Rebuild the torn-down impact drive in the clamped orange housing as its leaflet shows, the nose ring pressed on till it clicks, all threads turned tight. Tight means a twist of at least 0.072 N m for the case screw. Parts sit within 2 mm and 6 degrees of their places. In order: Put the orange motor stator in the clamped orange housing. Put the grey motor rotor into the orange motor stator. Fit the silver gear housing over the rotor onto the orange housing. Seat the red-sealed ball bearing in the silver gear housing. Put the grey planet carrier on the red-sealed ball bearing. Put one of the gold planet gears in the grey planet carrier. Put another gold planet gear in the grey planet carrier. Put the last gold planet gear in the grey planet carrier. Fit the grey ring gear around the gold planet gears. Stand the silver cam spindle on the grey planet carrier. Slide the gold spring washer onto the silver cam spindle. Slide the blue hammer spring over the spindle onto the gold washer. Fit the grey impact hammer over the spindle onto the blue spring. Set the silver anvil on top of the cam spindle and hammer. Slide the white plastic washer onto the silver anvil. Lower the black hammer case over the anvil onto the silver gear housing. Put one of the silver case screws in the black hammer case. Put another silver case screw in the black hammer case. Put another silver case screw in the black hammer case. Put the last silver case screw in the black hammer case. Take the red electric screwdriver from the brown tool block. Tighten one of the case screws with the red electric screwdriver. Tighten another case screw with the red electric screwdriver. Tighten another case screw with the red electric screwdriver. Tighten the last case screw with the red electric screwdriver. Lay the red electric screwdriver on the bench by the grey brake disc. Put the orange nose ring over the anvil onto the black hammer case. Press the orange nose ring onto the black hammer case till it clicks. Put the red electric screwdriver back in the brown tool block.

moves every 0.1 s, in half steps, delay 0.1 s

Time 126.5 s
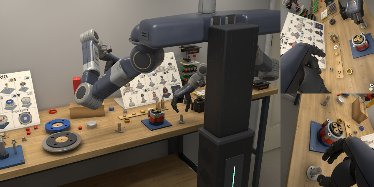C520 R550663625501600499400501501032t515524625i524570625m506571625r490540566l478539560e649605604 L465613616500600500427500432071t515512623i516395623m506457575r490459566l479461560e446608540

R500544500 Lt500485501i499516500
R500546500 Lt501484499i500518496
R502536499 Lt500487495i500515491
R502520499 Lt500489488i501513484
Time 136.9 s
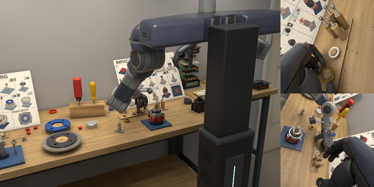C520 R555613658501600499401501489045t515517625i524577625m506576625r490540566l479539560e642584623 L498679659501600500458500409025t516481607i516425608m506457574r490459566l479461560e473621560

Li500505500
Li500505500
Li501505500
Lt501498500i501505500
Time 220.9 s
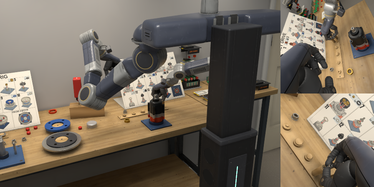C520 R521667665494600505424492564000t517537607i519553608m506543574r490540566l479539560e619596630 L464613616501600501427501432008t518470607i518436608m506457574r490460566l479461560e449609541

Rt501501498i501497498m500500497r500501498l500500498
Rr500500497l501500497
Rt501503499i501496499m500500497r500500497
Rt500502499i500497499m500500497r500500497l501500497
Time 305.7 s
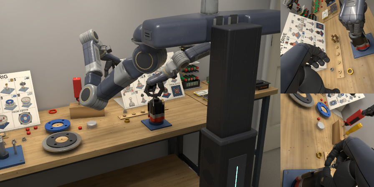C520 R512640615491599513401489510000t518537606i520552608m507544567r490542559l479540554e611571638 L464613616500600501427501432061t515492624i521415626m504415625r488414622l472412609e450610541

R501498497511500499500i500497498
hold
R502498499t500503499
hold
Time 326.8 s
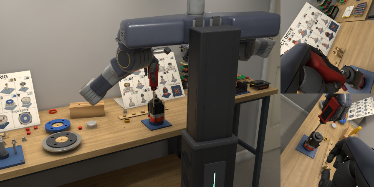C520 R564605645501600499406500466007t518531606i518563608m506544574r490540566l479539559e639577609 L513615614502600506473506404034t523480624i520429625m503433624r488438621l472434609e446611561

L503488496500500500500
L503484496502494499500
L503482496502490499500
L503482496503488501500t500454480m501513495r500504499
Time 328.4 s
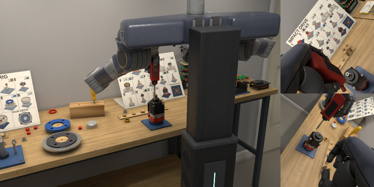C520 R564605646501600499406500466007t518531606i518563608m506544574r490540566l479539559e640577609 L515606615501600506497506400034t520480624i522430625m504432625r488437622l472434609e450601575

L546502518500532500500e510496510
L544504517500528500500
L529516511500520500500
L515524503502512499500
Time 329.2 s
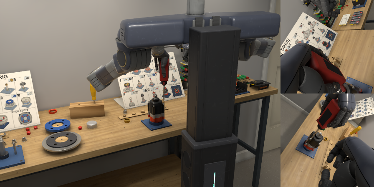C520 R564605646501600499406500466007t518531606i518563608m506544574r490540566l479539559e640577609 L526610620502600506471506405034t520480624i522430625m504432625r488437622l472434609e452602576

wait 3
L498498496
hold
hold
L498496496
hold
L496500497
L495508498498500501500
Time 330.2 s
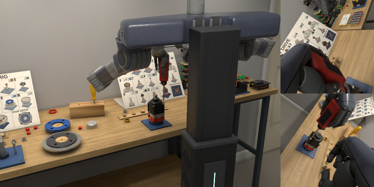C520 R564605646501600499406500466007t518531606i518563608m506544574r490540566l479539559e640577609 L526610620503600506471506405034t520480624i522430625m504432625r488437622l472434609e452602576

L495512498
L496512500
L497510499
L498508496
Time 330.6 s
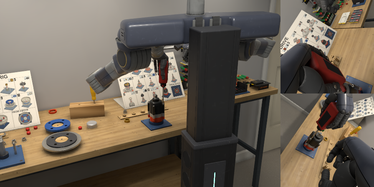C520 R564605646501600499406500466007t518531606i518563608m506544574r490540566l479539559e640577609 L525613620502600505471505405034t520480624i522430625m504432625r488437622l472434609e452604574

L500506496
L499510498
L499512498498500501500
hold
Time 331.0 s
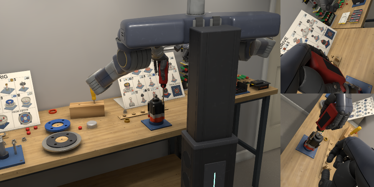C520 R564605645501600499406500466007t518531606i518563608m506544574r490540566l479539559e640577609 L526614620502600505471506405034t521480624i522430625m504432625r488437622l472434609e452604574

hold
Lt499454480r500503499
L498512496
hold
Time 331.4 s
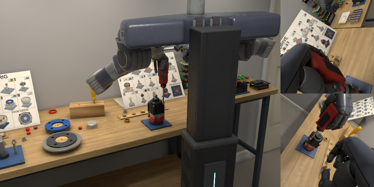C520 R564605645501600499406500466007t518531606i518563608m506544574r490540566l479539559e639577609 L526614620502600505471505405034t520480624i522430625m504431625r487437622l472434609e452604574

hold
hold
L499512498
Lr501504499
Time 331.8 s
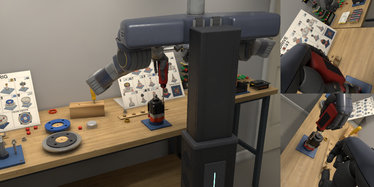C520 R564605645501600499406500466007t518531606i518563608m506544574r490540566l479539559e639577609 L525614620503600505471505405034t520480624i522430625m504431625r487436622l472434609e452605573

hold
L498512496
hold
hold
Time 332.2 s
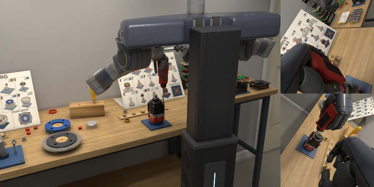C520 R564605645501600499406500466007t518531606i518563608m506544574r490540566l479539559e639577609 L526614620503600505471505404034t520480624i522430625m504431625r488436622l472434609e452605574

hold
L498512496
hold
hold
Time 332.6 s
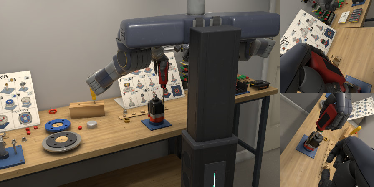C520 R564605645501600499406500466007t518531606i518563608m506544574r490540566l479539559e639577609 L526615620503600505471505405034t520480624i522430625m504431625r488436622l472434609e452605573

hold
hold
hold
hold
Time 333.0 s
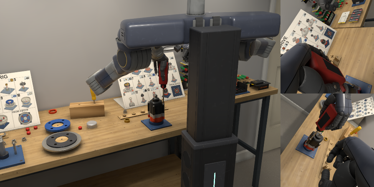C520 R564605645501600499406500466007t518531606i518563608m506544574r490540566l479539559e639577609 L526615620503600505471505405034t520480624i522430625m504431625r488436622l472434609e452605573

hold
L498510496
hold
hold
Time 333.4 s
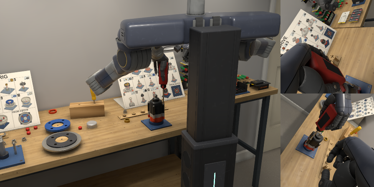C520 R564605645501600499406500466007t518531606i518563608m506544574r490540566l479539559e639577609 L526615620503600505471505405034t520480624i522430625m504431625r488436622l472434609e452605573

hold
hold
hold
hold
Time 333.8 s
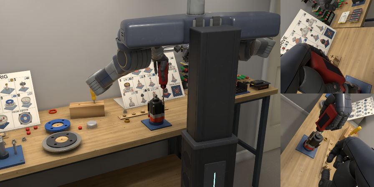C520 R564605645501600499406500466007t518531606i518563608m506544574r490540566l479539559e639577609 L526615620503600505471505405034t520480624i522430625m504431625r488436622l472434609e451605573

hold
hold
hold
hold
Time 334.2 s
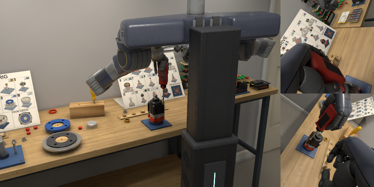C520 R564605645501600499406500466007t518531606i518563608m506544574r490540566l479539559e639577609 L526615620503600505471505405034t520480624i522430625m504431625r488436622l472434609e451605573

hold
hold
hold
L501508497
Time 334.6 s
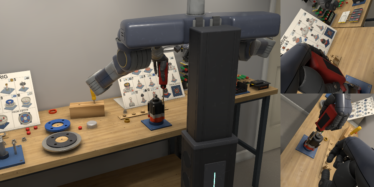C520 R564605645501600499406500466007t518531606i518563608m506544574r490540566l479539559e639577609 L525615620503600505471505404034t521480624i522429625m504432625r488437622l472434609e452605573

Lm501513495r500501499
hold
hold
Lt491454480m501510496r500502500
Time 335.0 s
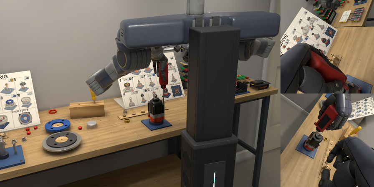C520 R563605645501600499406500466007t518531606i518563608m506544574r490540566l479539559e639577609 L525615621503600504473505404033t527480624i521429625m504434625r488439621l472434609e452605573

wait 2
Lt490454480r500497501
hold
Lt489454480
Lr500501499
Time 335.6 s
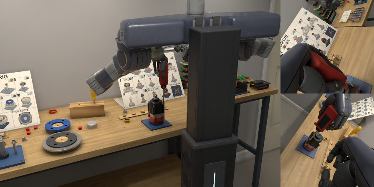C520 R564605645501600499406500466007t518531606i518563608m506544574r490540566l479539559e639577609 L525615620502600505473505404033t526480624i521429625m504434625r488437622l472434609e452605573

hold
Lt488454480r500503499
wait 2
L500500496t487454480r501500500
L500492496
L500486496500500500500
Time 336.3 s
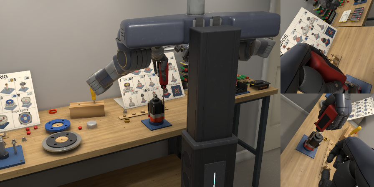C520 R564605646501600499406500466007t518531606i518563608m506544574r490540566l479539559e640577609 L525615620502600504473504404033t525480624i521429625m504433625r488438621l472434609e452605574

L500482496502496499500t486454480r500502499
L500482496502492499500e502486512
L500482496502488499500t498454480m500512495r500503499e504484516
L498482496501488502500
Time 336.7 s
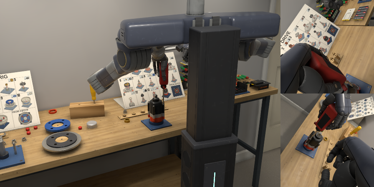C520 R564605646501600499406500466007t518531606i518563608m506544574r490540566l479539559e640577609 L526615620502600504480504402034t522480624i521429626m504432625r488437621l472434609e453604575

L498482496501488502500t499454480r500505498
L499494494498488501500
L499500498500486500500
L497500499500484500500
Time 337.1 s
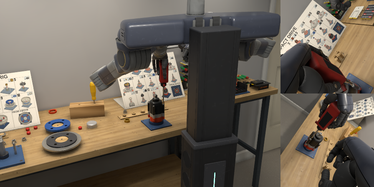C520 R564605645501600499406500466007t518531606i518563608m506544574r490540566l479539559e640577609 L526612620502600505491505401034t522480624i521429625m503432625r487437621l472434609e455602578

L499496498498486501500
L500490496498490501500
L500482496
L497468499500502500500
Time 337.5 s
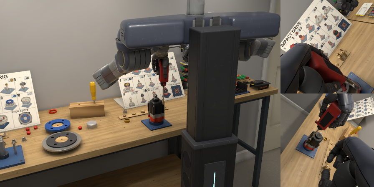C520 R564605646501600499406500466007t518531606i518563608m506544574r490540566l479539559e640577609 L525611620501600505500505400034t522480624i521429625m503432625r487438621l472434609e458601581

L493458508500508500500
L488472525500518500500
L480492538502528499500e466496480
L476502543501532497500e461504471
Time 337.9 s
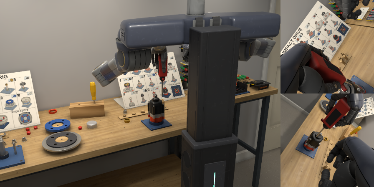C520 R564605646501600499406500466007t518531606i518563608m506544574r490540566l479539559e640577609 L524605625501600504490504401034t522480624i521429625m503432625r487438621l472434609e457598582

L478504539502530499500e473506476
L486514528502520499500e485512481
L493524513500510500500e490518482
L498518501500504500500e496512489
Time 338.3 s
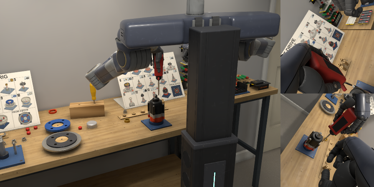C520 R563605646501600499406500466007t518531606i518563608m506544574r490540566l479539559e640577609 L520608633503600504472505404034t522480624i521429625m503432625r487438621l472434609e451599577

L499504498
hold
hold
L496504497
L494514497
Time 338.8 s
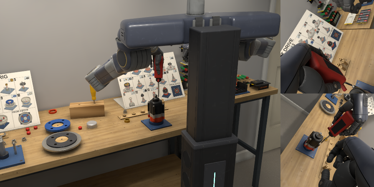C520 R564605646501600499406500466007t518531606i518563608m506544574r490540566l479539559e640577609 L520610633503600504471505405034t522480624i521429625m503432625r487438621l472434609e451601576

L495516496499500498500
L497512495
L498508496
L499506498
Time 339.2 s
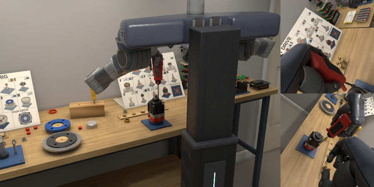C520 R564605646501600499406500466007t518531606i518563608m506544574r490540566l479539559e640577609 L519614633503600504471505404034t522480624i521429625m503432625r487438621l472434609e450604573

L499510498
L498514496
hold
L499514498
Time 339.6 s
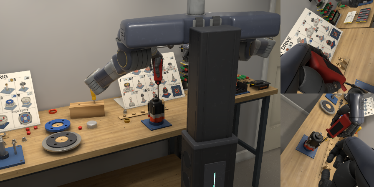C520 R564605645501600499406500466007t518531606i518563608m506544574r490540566l479539559e640577609 L519614633504600505471505405034t522480624i521429625m503432625r487438621l472434609e450604573

hold
hold
hold
hold
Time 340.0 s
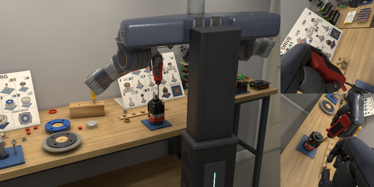C520 R564605645501600499406500466007t518531606i518563608m506544574r490540566l479539559e639577609 L519614633504600504471505405034t522480624i521429625m503432625r487438621l472434609e450604573

Lm501513495r501503499
hold
L500514496
hold
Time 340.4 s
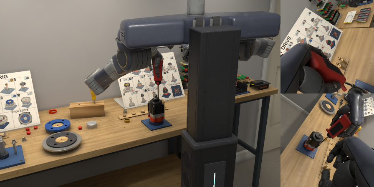C520 R564605645501600499406500466007t518531606i518563608m506544574r490540566l479539559e639577609 L519614633504600504471505405034t522480624i521429625m504432625r488437621l472434609e450604573

hold
L499514498
hold
hold
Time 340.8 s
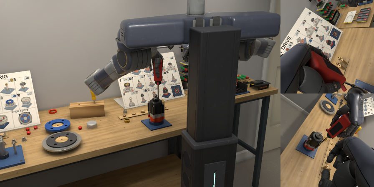C520 R564605645501600499406500466007t518531606i518563608m506544574r490540566l479539559e639577609 L519614633504600505471505405034t522480624i522429625m504432625r488437621l472434609e450604573

hold
hold
hold
hold
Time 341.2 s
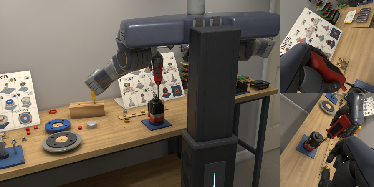C520 R564605645501600499406500466007t518531606i518563608m506544574r490540566l479539559e639577609 L519614633504600504471505405034t522480624i522429625m504432625r488437621l472434609e450604573

L500514496
hold
hold
hold
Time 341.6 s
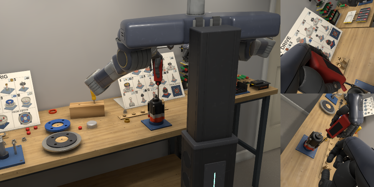C520 R564605645501600499406500466007t518531606i518563608m506544574r490540566l479539559e639577609 L519615633504600504471505405034t522480624i522429625m504432625r488437621l472434609e450605573

hold
hold
hold
hold
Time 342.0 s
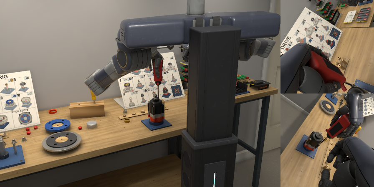C520 R564605645501600499406500466007t518531606i518563608m506544574r490540566l479539559e639577609 L519615633504600504471505405034t522480624i522429625m504432625r488437621l472434609e450605572

hold
hold
hold
hold
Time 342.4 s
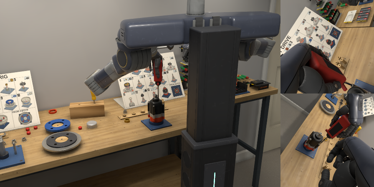C520 R564605645501600499406500466007t518531606i518563608m506544574r490540566l479539559e639577609 L519615633504600504471505404034t524480624i521429625m504432625r488438621l472434609e450605572

Li499527490m501511496r500500501
Lt493455480r500498501
L504508495r500497502
L504500495t492455480r500496501
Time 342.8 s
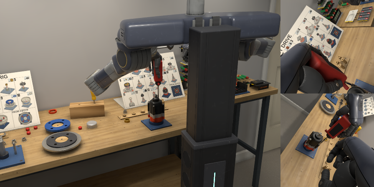C520 R563605645501600499406500466007t518531606i518563608m506544574r490540566l479539559e639577609 L519615633504600504473505404032t528479624i519429625m504434625r488440621l472434609e450605572

L503490496501504502500
L503486496501498502500t492455480r499501499
L503482496501492502500t491455480r500505498
L500480496502490499500
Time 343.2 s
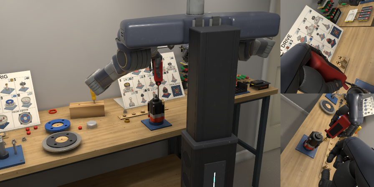C520 R563605646501600499406500466007t518531606i518563608m506544574r490540566l479539559e640577609 L519615633503600504475504403033t526479624i519429625m504433625r488437621l472434609e451604574

L500480496502488499500t496455480i501527491m501512495
L500480496503486501500
L499492494499486503500e505488513
L498502496498486501500e506492511
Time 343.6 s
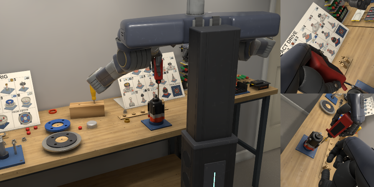C520 R564605645501600499406500466007t518531606i518563608m506544574r490540566l479539559e640577608 L520612633503600505484506401034t524479624i520429625m504432625r488438621l472434609e453603576

L497502499500484500500
L499498498500484500500
L500494496500486500500
L500488496498490501500
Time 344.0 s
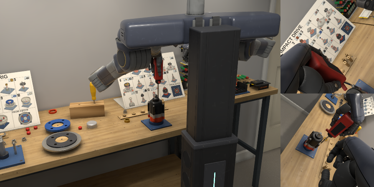C520 R564605646501600499406500466007t518531606i518563608m506544574r490540566l479539559e640577609 L519612633502600505496505400034t524479624i520429625m504432625r488438621l472434609e454602577

L498482496
L494468494500504500500
L488460491500510500500
L472472486500518500500
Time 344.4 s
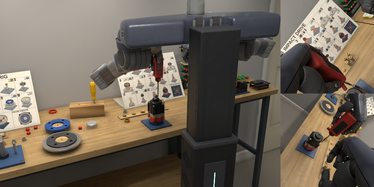C520 R564605646501600499406500466007t518531606i518563608m506544574r490540566l479539559e640577609 L519609632502600505499505400034t524479624i520429625m504432625r488438621l472434609e455600580

L459492479500526500500e455510461
L453502478500530500500e454518450
L456506478500530500500e460520449
L471516484500522500500e473524455
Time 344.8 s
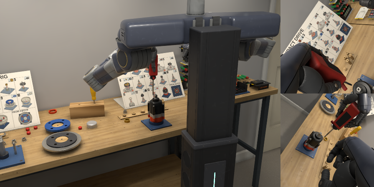C520 R564605646501600499406500466007t518531606i518563608m506544574r490540566l479539559e640577609 L510606629502600504478505402034t524479624i520429625m504432625r488438621l472434609e446602570

L485524490500510500500e489524467
L495516496500504500500e495514482
L501504497
hold
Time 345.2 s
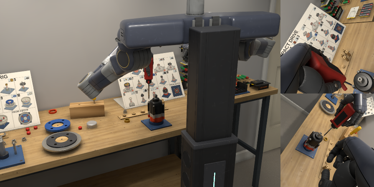C520 R563605646501600499406500466007t518531606i518563608m506544574r490540566l479539559e640577609 L507610627503600504471505405034t524479624i520429625m504432625r488438621l472434609e444606566

hold
L496506497499500498500
L495514496t499455480r500505499
L497514495
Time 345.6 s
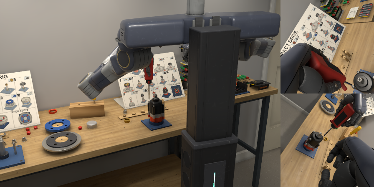C520 R564605646501600499406500466007t518531606i518563608m506544574r490540566l479539559e640577609 L507611627503600504470505405034t524479624i520429625m504432625r488438621l472434609e444606565

L498510496r500503499
L499508498r500499500
L501508497
L501512497r501502500
